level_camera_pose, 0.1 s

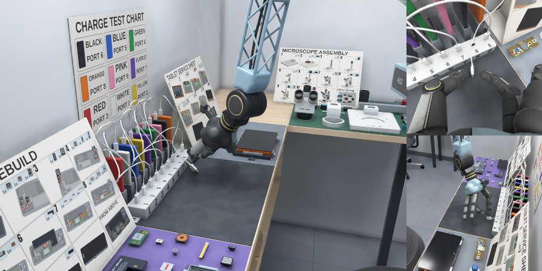R -4 505 1136, -44 76 47, 72 -1 69, 24, tips 0 -25 176, 30 124 157, 0 23 178, -30 124 157. Base. Camera 574, 0 36 93, 100 -1 0
R499626534456576547572499569024t500500500i500500500m500500500r500500500 B500500500

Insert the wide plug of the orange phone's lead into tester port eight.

R497629534457580542569500572024r500501500
